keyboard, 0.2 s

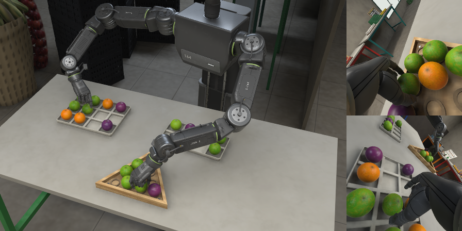R -400 1118 1441, 0 100 0, 64 0 -76, 47, tips 12 -1 105, 13 79 105, 5 37 62, -8 34 55, -18 33 50. L -111 1140 958, 0 100 0, 91 0 42, 31, tips 12 -9 105, 13 -67 105, 5 -38 53, -8 -35 47, -18 -35 43. Base. Camera 1191, 1 64 77, 100 -1 0

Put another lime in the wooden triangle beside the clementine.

R> f15 x6 thumb 0 5 0 index 0 -6 0 L> f2 x15 thumb 0 5 1 index 0 -6 2
